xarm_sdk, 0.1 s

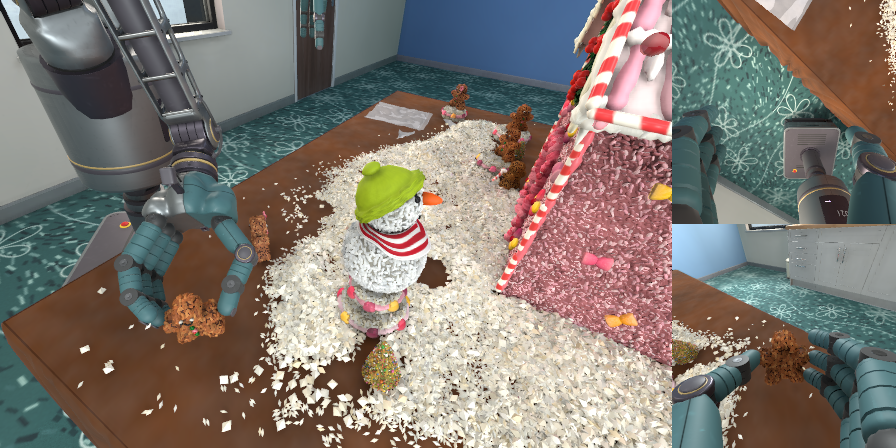R 384 -844 870, 4 -90 -44, -100 0 -9, 78, tips 0 -53 232, 37 51 234, 0 53 234, -37 47 235. L 715 266 1084, 0 0 -100, 0 -100 0, 202, tips 0 120 232, 37 -117 234, 0 -117 234, -37 -117 234. Camera 528 -1197 1307, 17 76 -62, 98 -17 6
right.set_servo_cartesian([384.0, -844.2, 870.3, -169.1, -63.1, -99.8])
right.set_gripper_position(329)
right.move_thumb(0.0, -53.4, 231.7)
right.move_index(36.8, 51.1, 234.3)
right.move_middle(0.0, 53.0, 234.4)
right.move_ring(-36.8, 47.0, 234.6)
left.set_servo_cartesian([715.3, 265.9, 1083.9, -179.9, 0.0, 0.1])
left.set_gripper_position(850)
left.move_thumb(0.0, 119.5, 231.8)
left.move_index(36.8, -116.9, 234.5)
left.move_middle(0.0, -116.9, 234.5)
left.move_ring(-36.8, -116.9, 234.5)

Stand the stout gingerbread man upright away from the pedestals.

right.set_servo_cartesian([374.1, -845.6, 858.8, -177.6, -70.5, -87.9])
right.set_gripper_position(267)
right.move_thumb(0.0, -47.5, 230.8)
right.move_index(36.9, 51.7, 234.2)
right.move_middle(0.0, 48.0, 233.6)
right.move_ring(-36.9, 43.2, 234.0)
left.set_servo_cartesian([715.4, 265.8, 1083.8, -180.0, 0.1, 0.0])
